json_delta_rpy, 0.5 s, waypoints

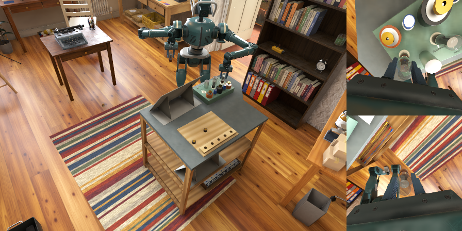R 319 -269 243, -1 0 -100, 12 -99 0, 36. L 437 205 120, 0 1 -100, -10 -99 -1, 36. Base. Camera 2104 -336 1282, -71 5 -70, 2 100 5

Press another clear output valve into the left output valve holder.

{"right": {"position": {"x": -0.1, "y": 0.0, "z": 0.2}, "grip": 0.26}, "left": {"position": {"x": -0.1, "y": 0.3, "z": -7.2}, "rotation": {"roll": 0.0, "pitch": -0.1, "yaw": 0.0}, "grip": 0.26}, "base": {"forward": -0.1, "left": 0.0, "turn_left": 0.0}}
